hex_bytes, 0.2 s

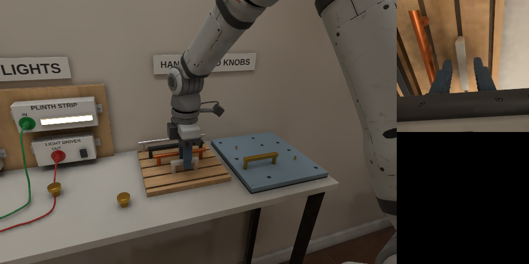R -27 362 568, 0 100 -1, 32 0 -95, 32. Camera 412, 1 43 90, 100 -3 0

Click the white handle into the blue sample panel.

7FF80180081F8177E4FFF
